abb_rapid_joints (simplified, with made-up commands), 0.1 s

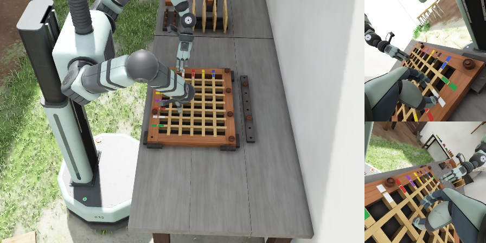R joints 132 19 20 117 -10 -22 -91, 394 -68 68, -1 0 -100, -12 99 0, 32, tips 12 17 104, 20 62 106, 6 62 105, -8 33 55. L joints 137 14 -11 116 -36 -30 -98, 394 179 69, -1 0 -100, 11 99 0, 32, tips 12 -17 104, 20 -61 105, 5 -61 105, -9 -34 55. Torso joints 635. Base. Camera 439 -1087 1160, -2 65 -76, 100 4 1
T_ROB_R: MoveAbsJ [132.3,19.0,20.4,117.3,-9.9,-22.5,-91.4], v10, fine, tool0;
T_ROB_R: g_MoveTo 32.4;
T_ROB_R: Set_thumb [12.1,17.0,104.5];
T_ROB_R: Set_index [20.1,61.9,105.8];
T_ROB_R: Set_middle [5.5,62.1,105.2];
T_ROB_R: Set_ring [-8.2,33.4,55.2];
T_ROB_L: MoveAbsJ [137.5,14.1,-10.9,116.3,-36.4,-30.4,-97.7], v10, fine, tool0;
T_ROB_L: g_MoveTo 32.3;
T_ROB_L: Set_thumb [12.3,-16.5,104.2];
T_ROB_L: Set_index [20.3,-61.4,105.3];
T_ROB_L: Set_middle [4.9,-61.4,104.8];
T_ROB_L: Set_ring [-8.7,-33.8,55.0];
Set_torso [635.4];
Set_base [0.0,0.0,0.0];

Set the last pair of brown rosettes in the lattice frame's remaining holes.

T_ROB_R: MoveAbsJ [128.9,19.3,22.2,107.8,-8.3,-21.1,-81.9], v400, fine, tool0;
T_ROB_R: Set_thumb [12.2,17.0,104.5];
T_ROB_R: Set_index [20.0,62.2,105.7];
T_ROB_R: Set_middle [5.5,62.8,105.2];
T_ROB_R: Set_ring [-8.2,33.5,54.9];
T_ROB_L: MoveAbsJ [133.6,15.1,-5.1,106.7,-34.1,-26.7,-83.4], v400, fine, tool0;
T_ROB_L: g_MoveTo 32.6;
T_ROB_L: Set_thumb [12.4,-16.4,104.3];
T_ROB_L: Set_index [20.3,-61.7,105.4];
T_ROB_L: Set_ring [-8.7,-33.8,55.1];
Set_base [0.1,-0.1,0.0];
